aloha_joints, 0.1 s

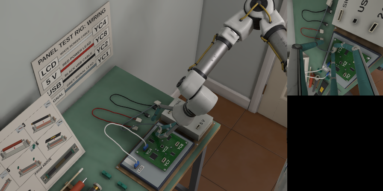R joints 108 45 -124 122 -124 58 108, 513 -143 59, 49 5 -87, -84 31 -45, 44, tips 0 -51 199, 11 -6 199, -21 3 203. Torso joints 389. Base. Camera 142 731 1437, 29 -56 -78, -89 -46 0
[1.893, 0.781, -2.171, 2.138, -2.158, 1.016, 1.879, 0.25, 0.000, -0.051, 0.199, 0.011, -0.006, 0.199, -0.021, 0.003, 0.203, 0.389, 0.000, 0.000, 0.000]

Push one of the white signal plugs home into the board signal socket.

[1.893, 0.663, -2.167, 2.097, -2.108, 1.131, 1.879, 0.17, 0.000, -0.052, 0.200, -0.005, -0.001, 0.196, 0.001, 0.001, 0.197, 0.389, 0.000, 0.000, 0.000]
